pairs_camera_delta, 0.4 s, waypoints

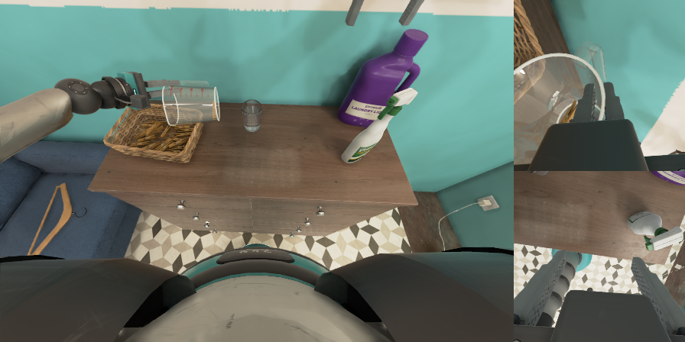R 201 -254 278, 0 48 88, 100 -1 1, 80. L -246 -256 519, 55 -45 71, 6 -82 -56, 10. Camera 538, 0 -48 -88

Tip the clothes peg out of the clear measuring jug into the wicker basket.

R: position x=+0 y=+0 z=+0 | L: position x=-34 y=+10 z=+12 rotation rx=+2.2 ry=+14.8 rz=-9.6 grip=-10
